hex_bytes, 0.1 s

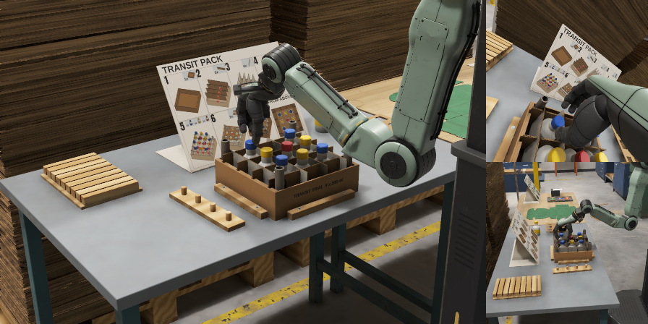R 10 631 1661, -5 99 12, -30 -13 94, 43, tips 20 25 149, 31 87 150, 8 87 150, -13 50 75. Base. Camera 780, -1 39 92, 100 2 0

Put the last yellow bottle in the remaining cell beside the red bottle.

77F88A77B7F47FE827A04800800800800800800800800800800800800800800800
